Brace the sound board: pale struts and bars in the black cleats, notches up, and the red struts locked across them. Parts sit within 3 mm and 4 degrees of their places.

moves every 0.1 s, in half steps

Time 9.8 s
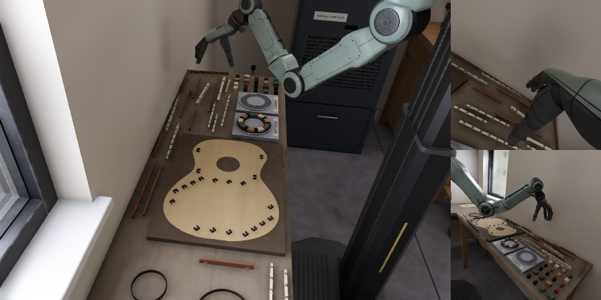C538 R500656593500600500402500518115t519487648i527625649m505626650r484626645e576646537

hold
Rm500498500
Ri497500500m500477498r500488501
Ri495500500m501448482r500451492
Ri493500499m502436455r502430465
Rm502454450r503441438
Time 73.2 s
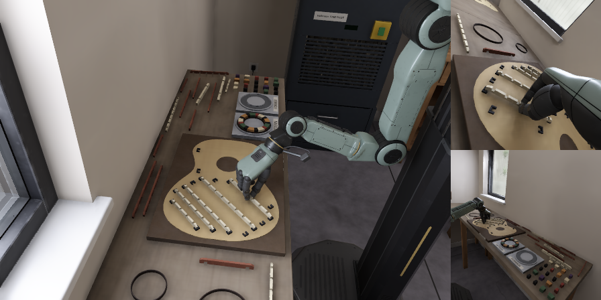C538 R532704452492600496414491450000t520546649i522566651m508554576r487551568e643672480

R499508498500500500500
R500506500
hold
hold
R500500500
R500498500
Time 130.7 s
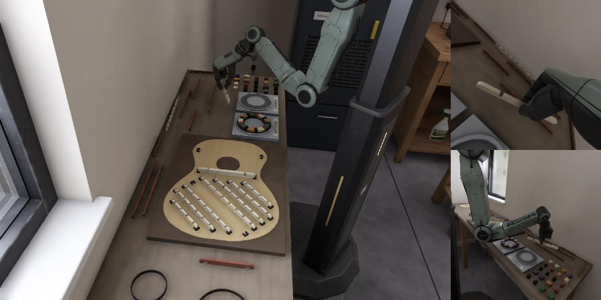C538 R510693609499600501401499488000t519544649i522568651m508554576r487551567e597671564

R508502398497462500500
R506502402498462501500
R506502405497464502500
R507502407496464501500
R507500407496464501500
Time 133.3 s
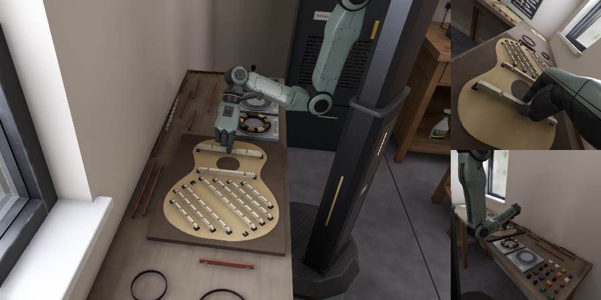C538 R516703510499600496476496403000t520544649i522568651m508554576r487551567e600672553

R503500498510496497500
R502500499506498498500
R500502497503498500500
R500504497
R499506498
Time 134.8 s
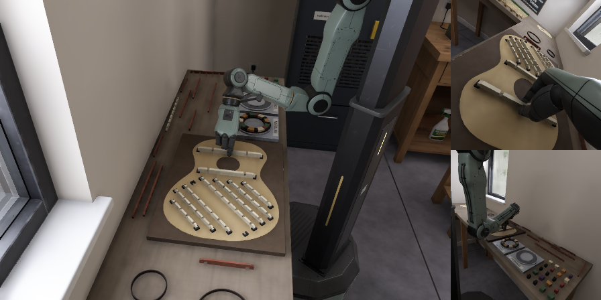C538 R517704510500600502478502402000t519543649i522569652m508554575r487551567e599672553

Rt500499500i500501499
Ri500501500
Rt500495499i499505499m500500501r500500501
Ri499507499m500500502r500498506
Rm500498508r500499506
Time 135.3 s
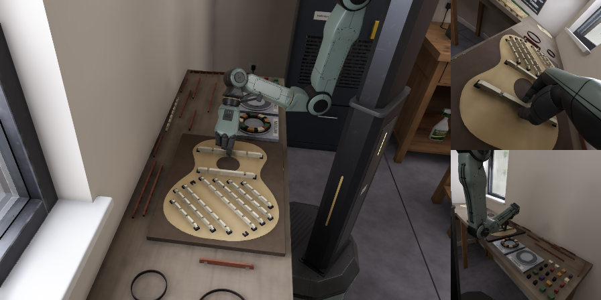C538 R517705510500600502478502402007t519538648i521574650m508554577r487550571e599672553

Rt500499500i500502500m500499505r500499506
Ri500499500m500499508r500499506
Ri500498500m500500506r500499505
Rt500501500m500500506r500499504
Ri500499500
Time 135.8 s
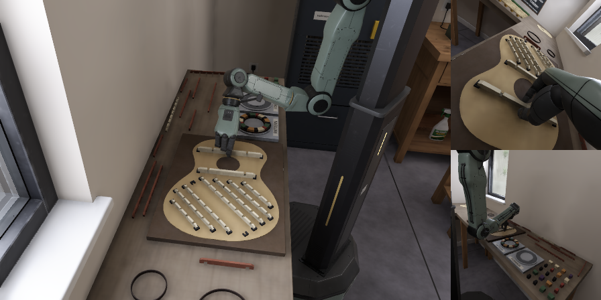C538 R517705510500600502478502402006t519539648i521574650m508552588r487549579e599672553

Rm500500502
R500496500t500502500i500497500
R500490500t500501500i500498500
R500484500t501505499i501494499m500500498r500500498
R500476500t500501500i500499500m499500501r500500501
R494468512500504500500t500501500i500498500m499500500r500500501
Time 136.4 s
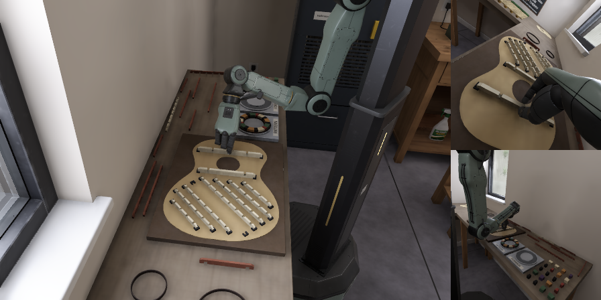C538 R517701510500600502478502402000t520542648i522569650m508552588r487548578e598672553

R483460531500512500500t500504499i501495499m500500498r500500499
R472462552499522498500t500500501i500501500m500500501r500500501
R460474573499530498500m500500501r500500501
R455486582500534500500r500500501
R455494580502536499500
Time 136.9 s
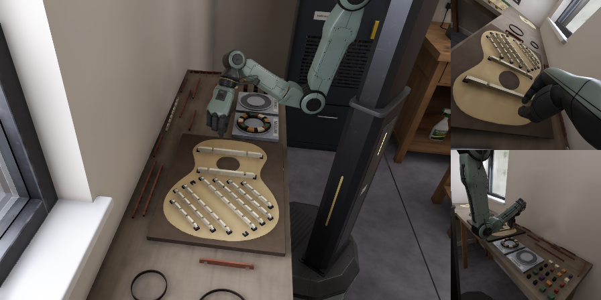C538 R508693525500600500457501410001t520542649i522570650m508552589r487548580e594672554

R459498574502538499500
R461500570501538502500
R462500569501536502500
R464502568501536502500
R464502565501538502500
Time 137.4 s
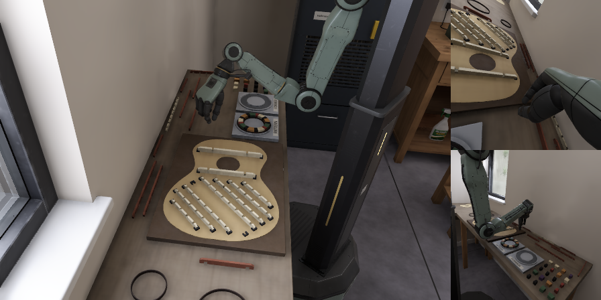C538 R498693545501600500428500430001t520541649i522571650m508552589r487548580e592671557

R463502563503538500500
R464500562503536500500
R464500562501536502500
R464500562501538502500
R466502564501538502500
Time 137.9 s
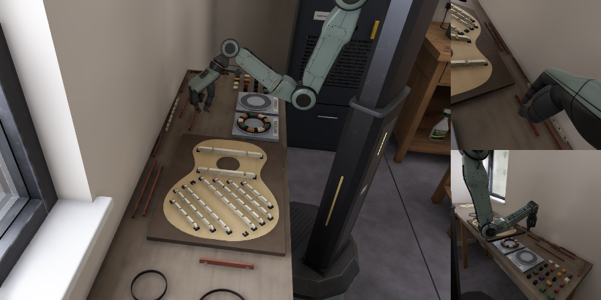C538 R488693563501600500408501460001t520541649i522571650m508552589r487548580e589671559

R464502565501536502500
R462500566501536502500
R461500567501538502500
R461504570503536500500
R457510576503536500500
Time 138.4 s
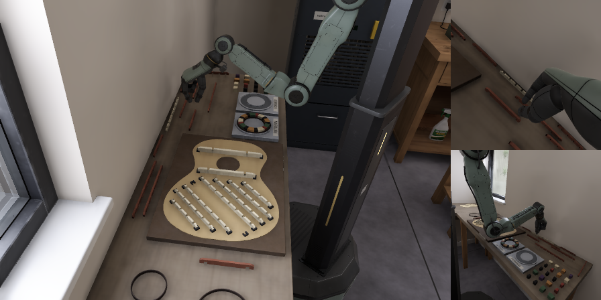C538 R478693582500600499400500494001t520541649i522571650m508552589r487548580e582669563

R455518580501538502500
R457528573501534502500
R464536562501526502500
R476538544501518502500
R487534520503510500500
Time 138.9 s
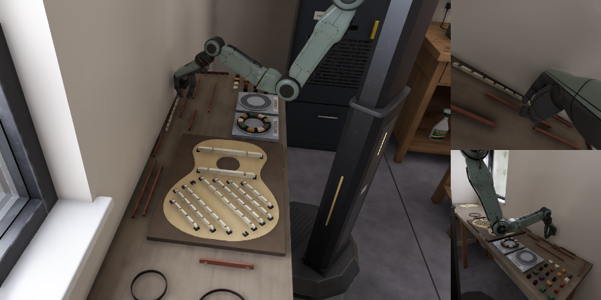C538 R468701601500600499402500522001t520541649i522571650m508552589r487548580e575666568

R495526504
hold
hold
hold
hold
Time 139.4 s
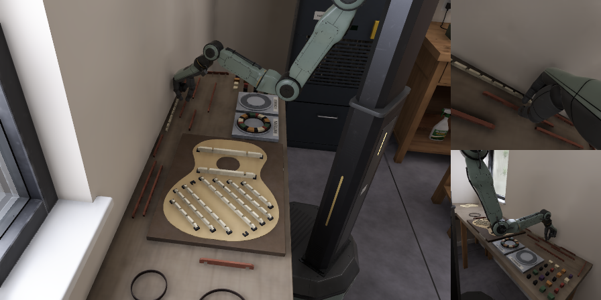C538 R467704601500600500403500523001t520541649i522571650m508552589r487548580e575666567

R503516500
R503530500
R501530502
R500522500501500502500
R500514500
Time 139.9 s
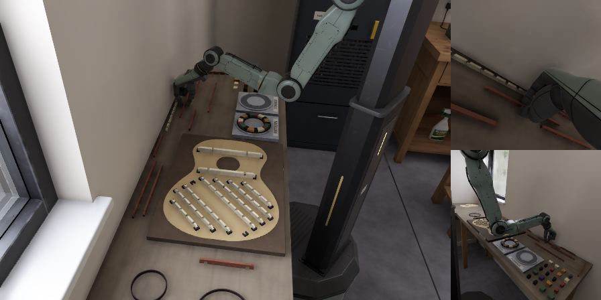C538 R467710602500600500403500523001t520541649i522571650m508552589r487548580e576667567

hold
hold
Rt500505499i500498500
R500502500t500506500i500496501
Ri500496500
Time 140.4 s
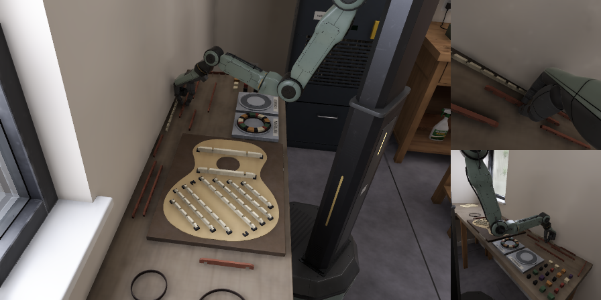C538 R467710602499600500403499523000t520546649i521569651m508552589r487548580e577667567

Rt500505500i501494500
Rt500503499i501496499
Rt500506497i501492497m500500497r500500497
R500500500t501508497i502491497m500500496r500500496
R502492499t501509497i502491497
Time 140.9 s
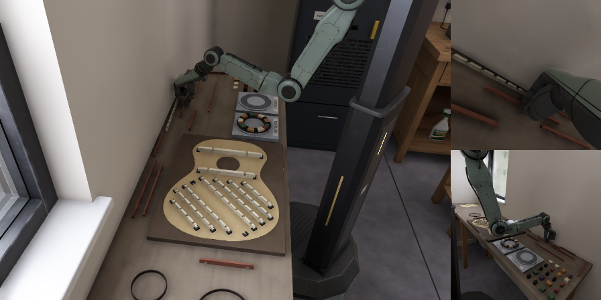C538 R467710602500600500403499523000t519546649i522567651m508552586r487549577e577667567

R503482500m500500496r500500497
R504474499i501491497m500500496r500500497
R510464490500496500500r500500497
R521454474500488500500m501500496r500501497
R532452456500478500500r500501497
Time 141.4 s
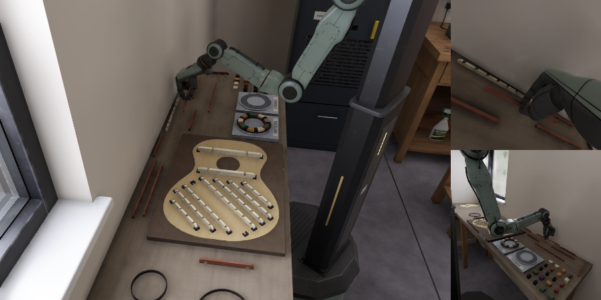C538 R471700598499600501401499517000t519547649i522567650m508553581r487549572e578667566

R542456440500470500500m500500496r500501497
R546466432500464500500
R546478432498464501500m500501497r500501497
R546488435498464501500
R544496439499462498500
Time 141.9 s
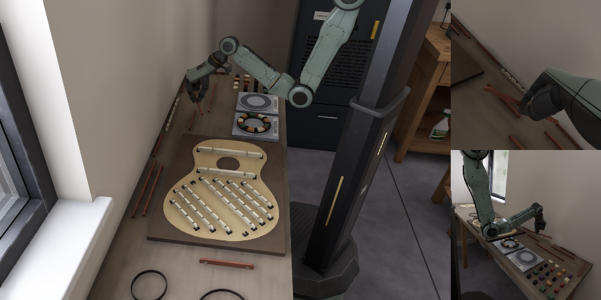C538 R483693579497600501401497484000t519547649i522567650m508554576r487551568e587670562

R542500440499462498500t502509498m500501499r500501499
R541500441498464501500
R541502441497464500500
R539502443497462500500
R539500443498462501500
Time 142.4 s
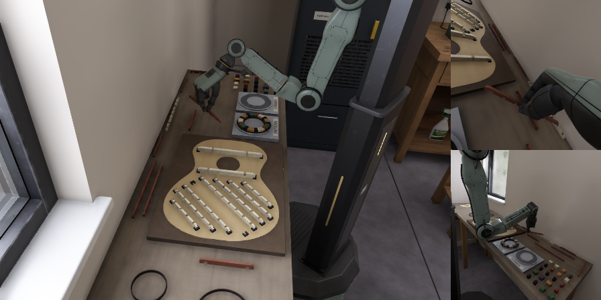C538 R494693563496600500413496451000t520547649i522567651m508554576r487551567e594672559

R539500443498464501500
R540502444497464500500
R540502444497462500500
R539502443497462500500
R541502441497464500500
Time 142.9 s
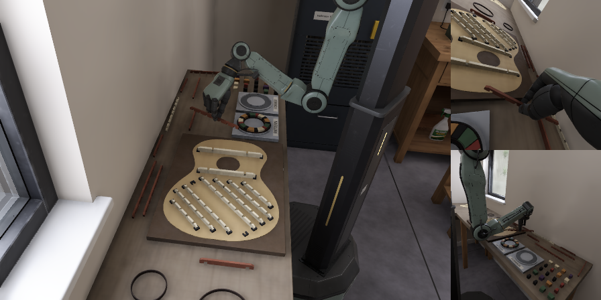C538 R505693547496600497435495424000t520547649i522567651m508554576r487551567e599672556

R543502437497464500500
R544504436499464498500
R546508435499464498500
R548516431497464500500
R546524432497466500500
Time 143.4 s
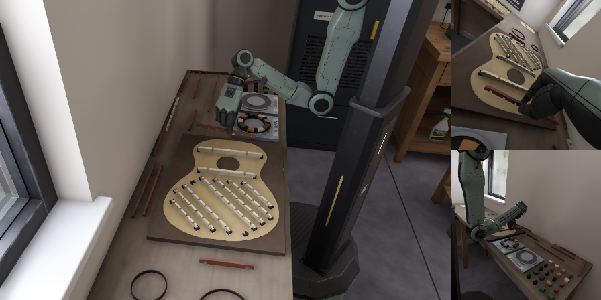C538 R517696529497600496465495407000t520547649i522567651m508554576r487551567e604672555

R541534441497472500500
R528536461497482500500
R514534482497492500500
R504524495
hold
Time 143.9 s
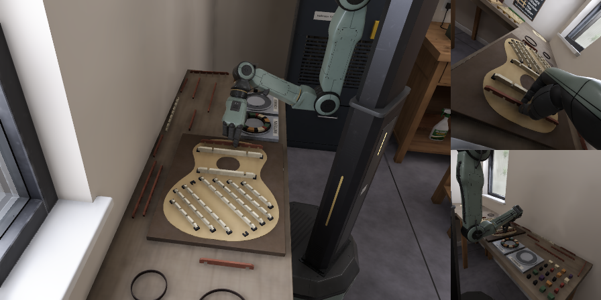C538 R523704521498600494475494403000t520547649i522567651m508554576r487551567e609673554

R500502500500500500500
hold
hold
R500502500501500502500
hold
R500504500501500502500
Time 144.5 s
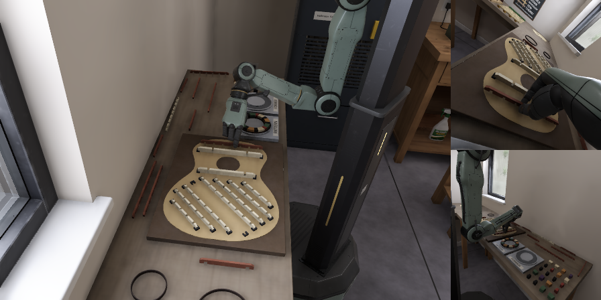C538 R522704521497600495476494403000t520547649i522567651m508554576r487551567e609672554

R500506500t502509497i501492498
R502506499
hold
hold
Rt502507498i501494498
Rt500502499i500498499
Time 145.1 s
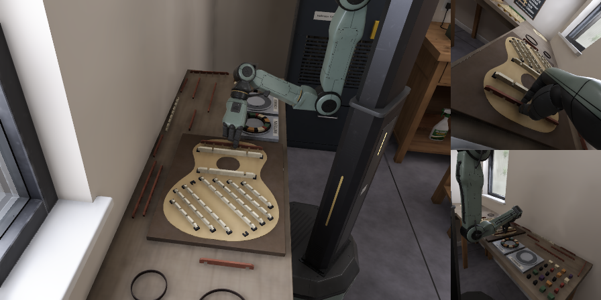C538 R523705521496600495476494403000t520547649i522567651m508554576r487551567e610672554

Rt500499500i500501500
hold
Rt500499500i500501500
Rt500498500
Rt500496500i499503499
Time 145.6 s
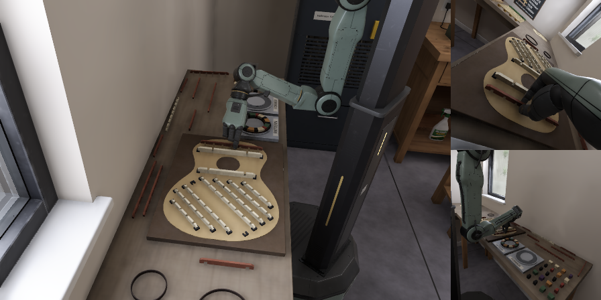C538 R523705521496600495476494403000t519546649i522570651m508554576r487551567e610672554

Rt500492500i499505499m500498503r500499503
R500502500t500492500m500499504r500499506
Rt500492501i500501500m500499509r500499506
Rt500494501m500501506r500499507
R498496501t500495501m500500504r500499506
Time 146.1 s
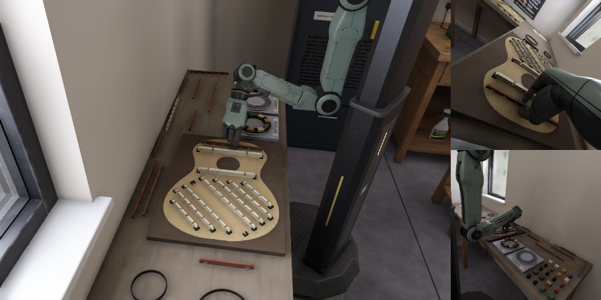C538 R523705521496600495476494403004t519540648i521573650m508553584r487550574e610672554

R500488503m499500503r500499505
R500480500t500500501m499500503r500499503
R498472501t500503500
R484462515500508500500t500504500m500500503
R469458531497518500500
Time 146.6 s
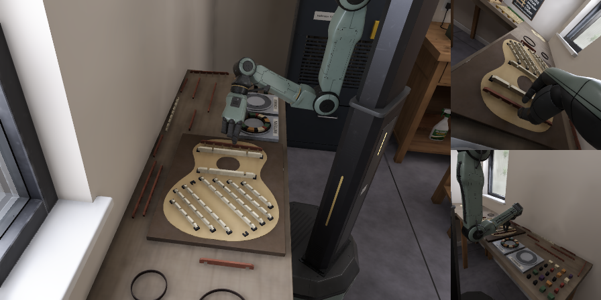C538 R521698523496600495473494404005t519539649i521572650m508553587r487548580e607673554

R454468545493528500500
R446480554491534502500
R447490556491536502500m500500501
R449496552491536502500
R452498549492536503500
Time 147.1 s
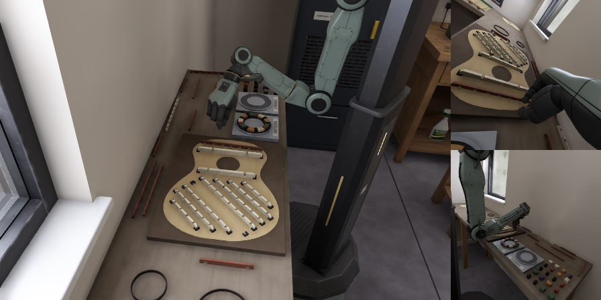C538 R507693536493599488445486417004t519540649i521572650m508553590r487548580e602672555

R455500547494536505500
R456502544494536505500
R457502543494538505500
R459500542495538506500
R460500540495536506500
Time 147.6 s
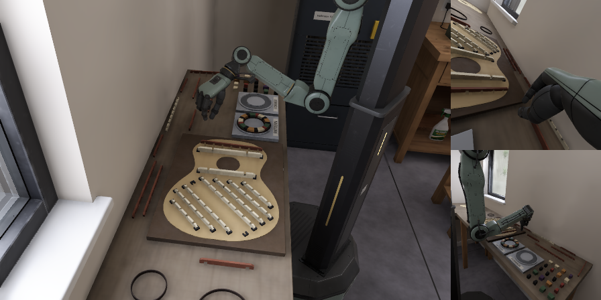C538 R495692549484598485421479442004t519540649i521572650m508553590r487548580e602672556

R460502540496536508500
R459502542494536509500
R459502542494536509500
R459502542496538508500
R459504542496538508500
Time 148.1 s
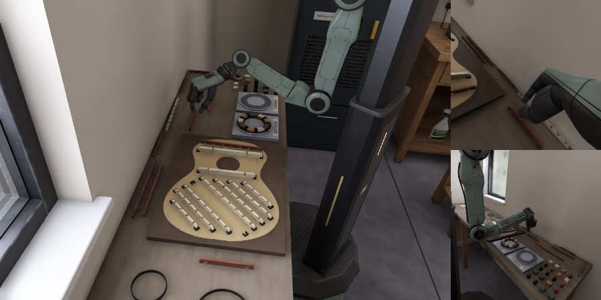C538 R483693561473595487408470474004t519540649i521572650m508553590r487548580e603672556

R456506541497536510500
R454510542500536510500
R453514544500536510500
R452522546500536510500
R451532545500536510500
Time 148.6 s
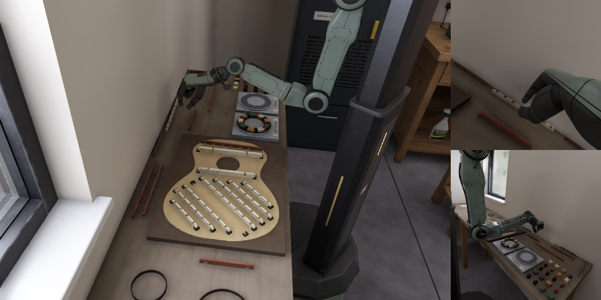C538 R470696574462593496407463507004t519540649i521572650m508553590r487548580e600672556

R454538542499532508500
R461540535500526507500
R476538521502516506500
R490532507502508503500
R498518501
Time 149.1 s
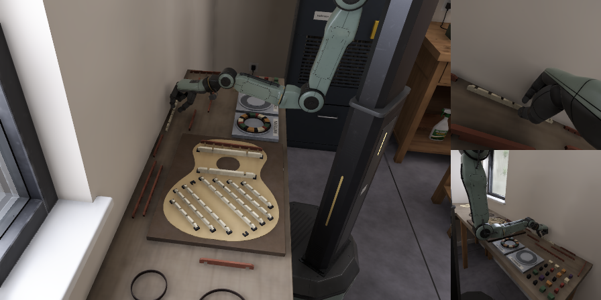C538 R461706582458590503413458525004t519540649i521572650m508553590r487548580e596672557

R502506499
hold
hold
Rt501511498i503507500m499496495r500498494
Rt505527491m499499493
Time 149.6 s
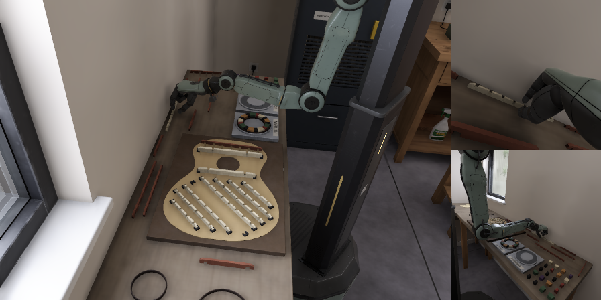C538 R461706582457590504413458526002t520542649i522574650m508552589r487548578e597672557

Ri503507500m499499493r500498494
Ri503506500m500499493r500498496
Ri503507500m500497495r500499497
Ri502508499m500497496
Ri501509500
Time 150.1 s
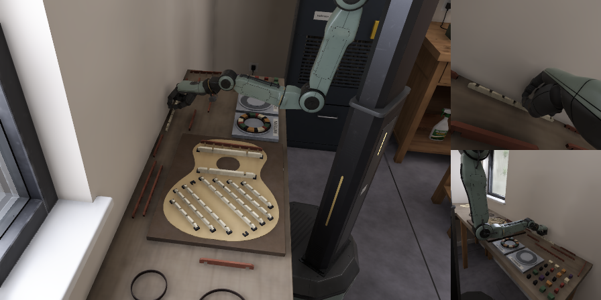C538 R461706582457590504413458525000t524566640i527586650m507549578r487545571e597672557

Ri500507500
Rm500500499
Ri500506500
Ri501508500
Ri501510500
R497500500i501511500
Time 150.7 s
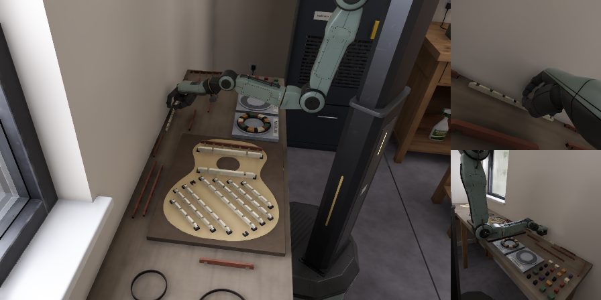C538 R462707582457590504413458525000t524567640i527592650m507548577r487545571e597672557

R498510501i501511500
R498522501500500497500
R498530501i500508500
R494530502i499503500
R494526502i499499501
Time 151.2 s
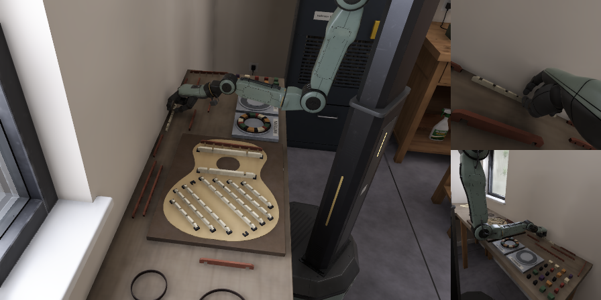C538 R462711582458590504413458525000t524567640i527596650m507548577r487545571e597672557

R496518501i500496501
R496512501i500494500
Ri501493499
R500502500t499499501
Rt498497501i500501499
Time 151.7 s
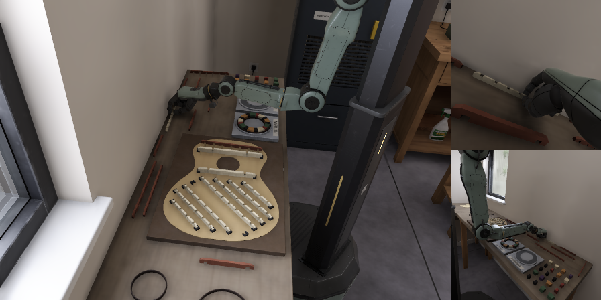C538 R462714582458591504413459525000t525568639i527589650m507548577r487545571e597672557

Rt498496502i500505500
R501502502t497495503i499508500
Rt497494503i500505500
Ri500493500
Rt497494504i500491501
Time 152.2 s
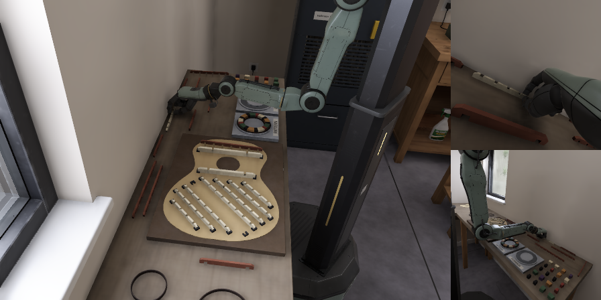C538 R462714582458591504413459525000t524567640i527592650m507548577r487545571e597672557

Rt497495503
Ri500496500
Rt497495503i500496500
Rt497494503i500495500
Ri500494500
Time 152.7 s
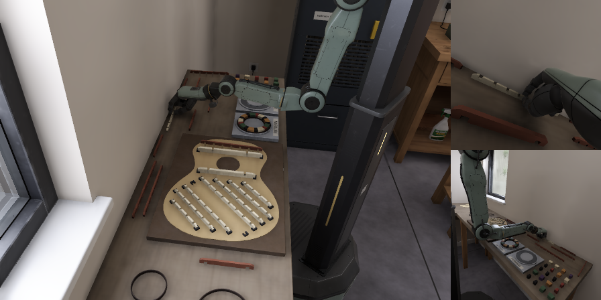C538 R462713582458591504413458525000t524566641i527585651m507548577r487545571e597672557

Rt497493503
R500508500
hold
Rt497493503
Rt497494503
hold
R503506500
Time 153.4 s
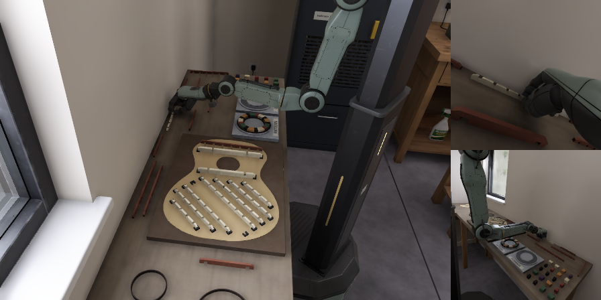C538 R461713582458591504413458525000t523565641i527584651m507548577r487545571e597672557

R503504500t497495502
R507502500
R514502499t497496501
R522502499t499498501
R526502498t500501500i500496499
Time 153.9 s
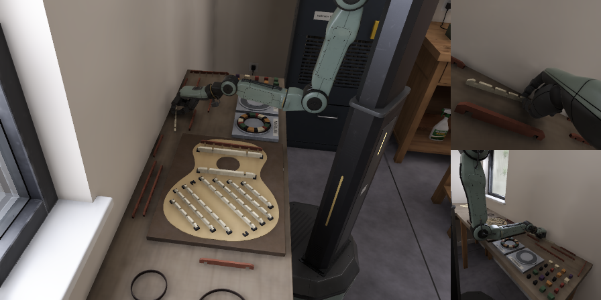C538 R465713582458591504413459525000t522563642i527582651m507548577r487545571e599672556

R527502499t501503500
R524504499t502504499
R519504498t502505499
R509504498t502505499
hold
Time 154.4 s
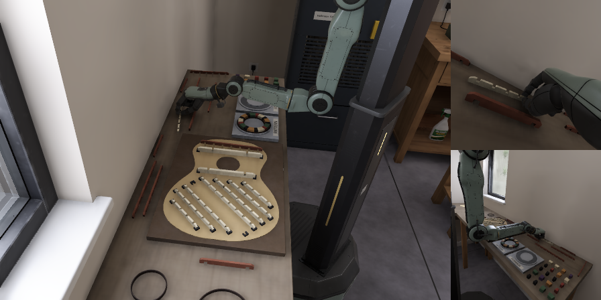C538 R469713582458591504413459525000t523566642i528584651m507549577r487545571e604672555

R500504500t502502498
Rt501501498
hold
hold
Rt499496502i500510500
Rt499494503
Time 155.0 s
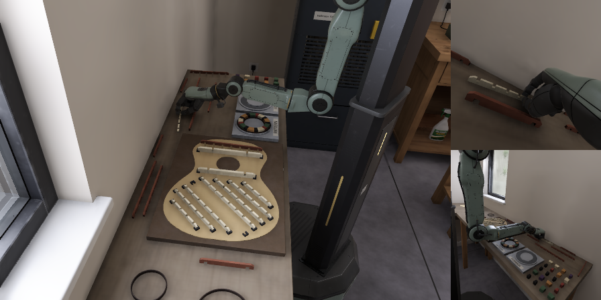C538 R469713582458591504413459525000t523566641i528586651m507548577r487545571e604672555

Rt498492505i499511500
Rt498491505i500505500
Rt497490505i500499500
Rt498489505i501497500
Rt497488504i500497500
Ri500498500
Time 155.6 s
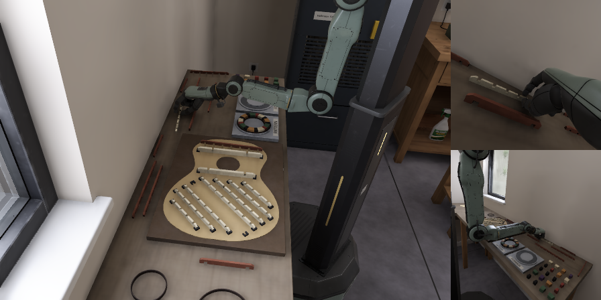C538 R469712582458591504413458525000t523564643i528593651m507548577r487545571e604672555

Rt497490502
Rt498492501
Rt498494501
Rt499498500
Rt499501501
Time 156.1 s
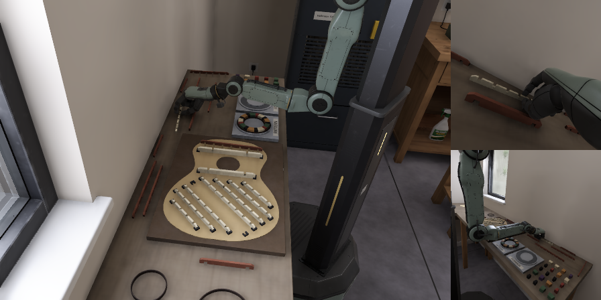C538 R469713582458591504413459525000t522563641i528592651m507548577r487545571e604672555

R502502499t499504501
R500498500t500505501
R500488500t500505501
R498480501t499503500
R500476500t500499500i500501500
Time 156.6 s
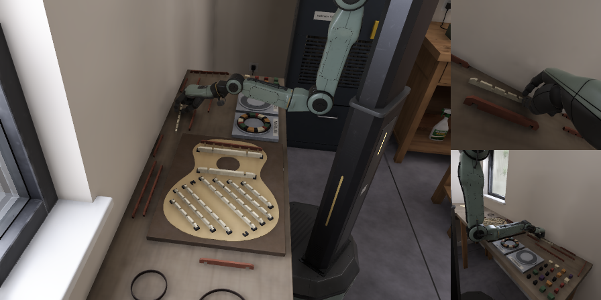C538 R469710582459591504412459525000t522566643i528592651m507549577r487545571e604672555

R500478500t501498499i500501499
R500486500t501497499i500502499
hold
hold
hold
R498498501499498498500t496479507i492502500m501504513r500503509
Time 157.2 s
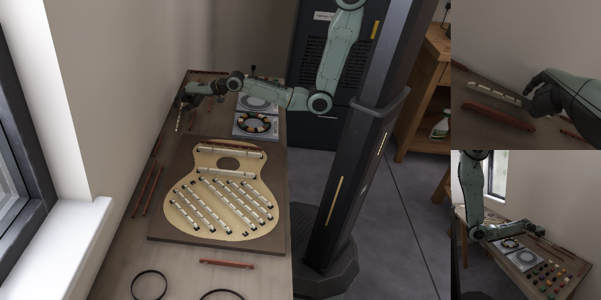C538 R469708582459591504412459525000t523563642i528594650m507548577r487545571e604672555

R497498500499498496500t496479506i492498499
R493496500501498492500i494494500
R490494500500496487500i498490500
R486492501499494483500i500489500
R486490501500492480500i500489500
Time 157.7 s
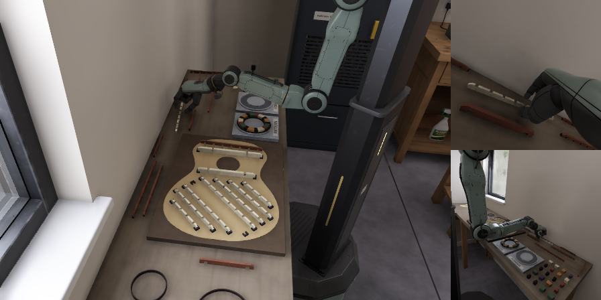C538 R468707582467595502408468522008t519542648i520586650m508552590r487548580e598672557

R484490502500492477500i501489500
R483492501500492477500i501489500
R484490499499492478500t500501500i500497499m500500499
R486490501500494480500t501504500i501498499m500500497r500500497
R488492501501496484500t500500501i500497500m500501500r499500500
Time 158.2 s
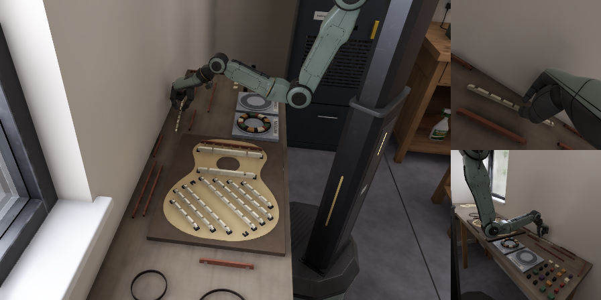C538 R464704582487599500402487516001t519543648i521574650m508552589r487548579e583669560

R493496500499496488500t500500499i500497500m501500500r500500499
R497498500t500501499i500496499m500500498r500500498
Rt500499500i500499500m500500501r500500501
R500500500t500501500i500499500m499500501r500500501
Rt500502500i500499500m500500499r500500499
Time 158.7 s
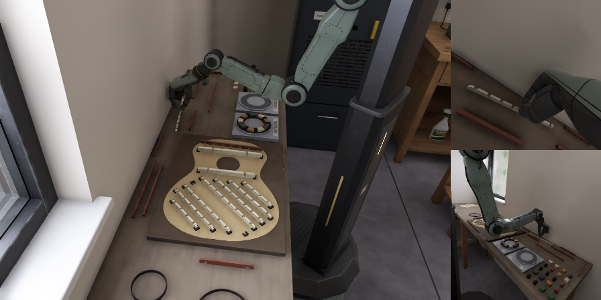C538 R463704582492600500401492514000t519544648i521570650m508553589r486548579e579668561

Rm500500496r500500497
R500500500502500499500t500498501i500501501m500500501r500500501
R500508500r500500503
R500522500
R502530499502500499500
